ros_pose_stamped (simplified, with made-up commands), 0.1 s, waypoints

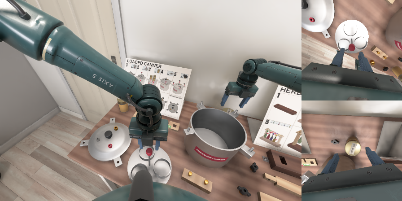R 555 -452 145, 0 0 -100, -19 -98 0, 82. L 333 -12 175, 0 0 -100, -16 -99 0, 43. Base. Camera 114 -5 574, 75 -4 -65, -6 -100 0
right_pose: {position: {x: 0.5550, y: -0.4519, z: 0.1453}, orientation: {x: 0.995, y: -0.095, z: 0.002, w: 0.000}}
right_gripper: {position: 0.0820}
left_pose: {position: {x: 0.3333, y: -0.0116, z: 0.1749}, orientation: {x: 0.997, y: -0.080, z: -0.002, w: 0.000}}
left_gripper: {position: 0.0434}
base: {forward: 0.0000, left: 0.0000, turn_left: 0.000}

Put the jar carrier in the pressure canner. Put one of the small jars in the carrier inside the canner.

right_pose: {position: {x: 0.5522, y: -0.4536, z: 0.1263}, orientation: {x: 0.995, y: -0.096, z: 0.003, w: 0.000}}
left_pose: {position: {x: 0.3349, y: -0.0126, z: 0.1571}, orientation: {x: 0.997, y: -0.080, z: -0.002, w: 0.000}}
base: {forward: 0.0005, left: 0.0001, turn_left: 0.001}
